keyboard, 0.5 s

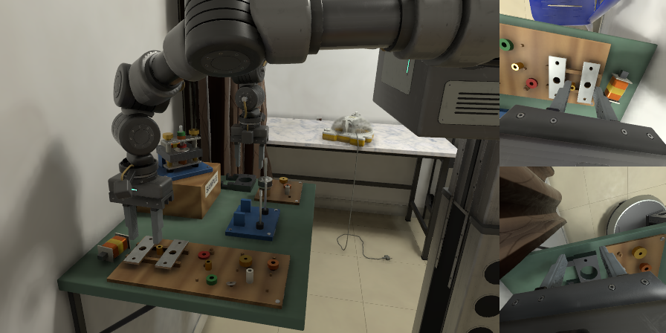R 5 383 1063, 0 100 0, 98 0 -20, 62. L -201 376 619, 0 100 -2, -96 1 26, 42. Base. Camera 435, 1 35 94, 100 -2 0

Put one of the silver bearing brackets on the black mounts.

L> a8 f3 s4 i1 q2
